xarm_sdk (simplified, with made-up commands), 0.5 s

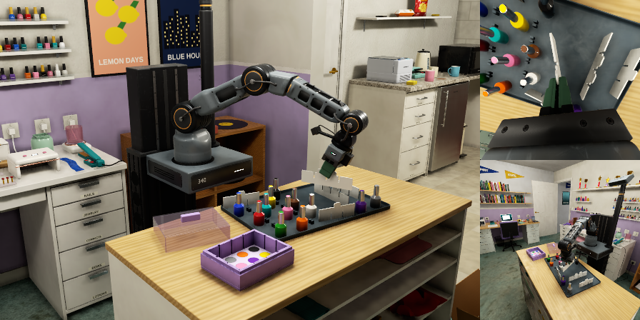R 546 180 130, -40 -14 -91, -32 95 0, 3. Base. Camera 1461 -971 622, -72 62 -30, 65 76 0
arm.set_servo_cartesian([545.5, 180.4, 129.9, -179.9, -25.0, -161.4])
arm.set_gripper_position(23)
base.move(0.0, 0.0, 0.0)

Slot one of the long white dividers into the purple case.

arm.set_servo_cartesian([583.3, 52.6, 140.3, -179.9, -25.7, -140.0])
arm.set_gripper_position(2)
base.move(0.1, 0.0, 0.0)
